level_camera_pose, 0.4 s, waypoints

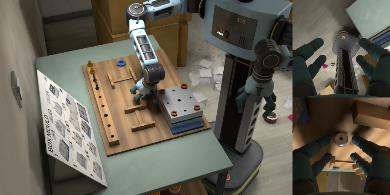R -54 998 1095, -25 87 43, -86 0 -51, 36, tips 19 -26 131, 19 26 131, -19 26 131, -19 -26 131. L 330 791 783, 0 100 1, -94 0 34, 61, tips 19 39 131, 19 -39 131, -19 -38 131, -19 38 131. Base. Camera 1037, -2 68 73, 100 4 0
R486749524475587543414500449036t500500500i500500500m500500500r500500500 L582698446500600501406500534061t500500500i500500500m500500500r500500500 B500500500

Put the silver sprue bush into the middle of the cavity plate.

R486749524474587543414500449022t500507500i500492499m500492499r500508499
